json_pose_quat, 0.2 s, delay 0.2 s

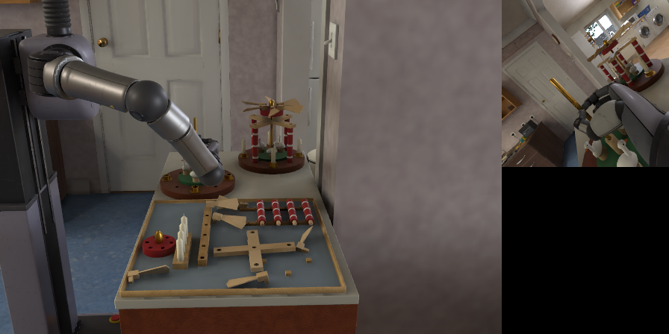R 390 35 138, -70 71 7, 71 70 1, 0, tips 15 31 90, 16 45 92, 5 38 52, -8 37 47. Base. Camera 503 -1403 598, 3 94 -35, 100 -4 -1
{"arm": {"position": [0.390, 0.035, 0.138], "rotation": [0.672, -0.262, -0.631, -0.285], "gripper": 0.000, "thumb": [0.015, 0.031, 0.090], "index": [0.016, 0.045, 0.092], "middle": [0.005, 0.038, 0.052], "ring": [-0.008, 0.037, 0.047]}, "base": [0.000, 0.000, 0.000]}

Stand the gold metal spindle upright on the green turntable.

{"arm": {"position": [0.390, 0.037, 0.137], "rotation": [0.673, -0.257, -0.630, -0.290], "thumb": [0.017, 0.046, 0.082], "index": [0.019, 0.030, 0.080]}}
